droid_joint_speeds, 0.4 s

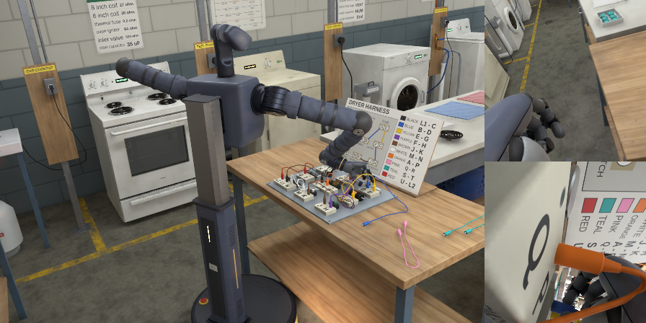R joints 59 59 -115 105 20 -112 85, 328 -503 34, -48 -75 -46, 82 -56 6, 0, tips 15 36 105, 18 57 108, 6 45 63, -10 43 55, -22 42 51. L joints 47 125 -68 122 143 -36 -31, 319 433 271, -6 -34 -94, -99 17 0, 14, tips 17 -27 106, 17 -67 108, 6 -44 74, -10 -40 66, -22 -39 60. Torso joints 817. Base. Camera -1265 -1106 865, 72 58 -38, 60 -80 -8

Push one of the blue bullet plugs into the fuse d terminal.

[0.03, 0.04, 0.01, 0.07, -0.01, -0.04, -0.02, 0.94, -0.006, -0.042, 0.019, -0.008, 0.045, 0.022, 0.000, 0.000, 0.000, 0.000, 0.000, 0.000, 0.000, 0.000, 0.000, 0.02, 0.01, -0.03, -0.01, 0.01, -0.01, -0.02, 0.85, 0.000, 0.000, 0.000, 0.000, 0.000, 0.000, 0.000, 0.000, 0.000, 0.000, 0.000, 0.000, 0.000, 0.000, 0.000, 0.001, 0.000, 0.000, 0.000]
